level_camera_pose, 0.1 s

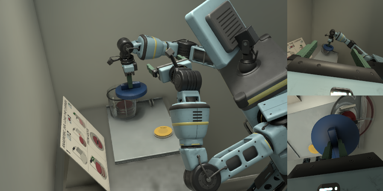R -156 894 1839, 0 100 1, -18 -1 98, 20. L 20 586 1361, -32 7 95, 94 -7 32, 110. Base. Camera 1098, -5 46 88, 100 10 0
R461723710500600501482499598020 L505646590468507595594493532110 B500500500

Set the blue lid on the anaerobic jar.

R461723710500600501479499598010
